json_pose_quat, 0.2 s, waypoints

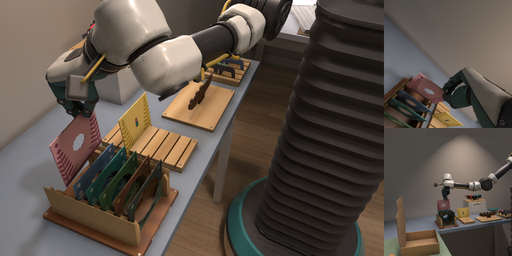R 561 -442 198, -16 -12 -98, 14 -99 10, 0, tips 15 40 123, 24 52 125, 6 53 124, -10 42 56, -22 41 51. Base. Camera 866 -88 540, -68 -32 -65, -46 89 4
{"arm": {"position": [0.561, -0.442, 0.198], "rotation": [0.054, 0.993, 0.065, -0.086], "gripper": 0.000, "thumb": [0.015, 0.040, 0.123], "index": [0.024, 0.052, 0.125], "middle": [0.006, 0.053, 0.124], "ring": [-0.010, 0.042, 0.056], "little": [-0.022, 0.041, 0.051]}, "base": [0.000, 0.000, 0.000]}

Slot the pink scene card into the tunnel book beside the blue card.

{"arm": {"position": [0.562, -0.442, 0.193], "rotation": [0.054, 0.993, 0.066, -0.086], "thumb": [0.016, 0.054, 0.118], "index": [0.022, 0.044, 0.122], "middle": [0.006, 0.048, 0.122], "ring": [-0.010, 0.043, 0.056], "little": [-0.021, 0.041, 0.051]}}
